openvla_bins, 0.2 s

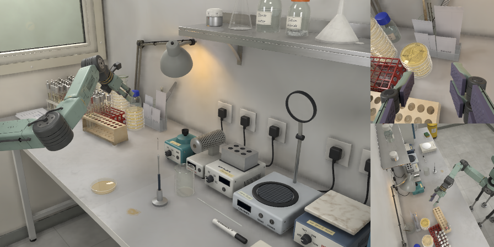R -269 -131 1591, 33 36 87, 84 32 -45, 50. Camera 1494, 0 -93 -37

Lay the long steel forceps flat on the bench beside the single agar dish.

153 116 154 145 147 140 105
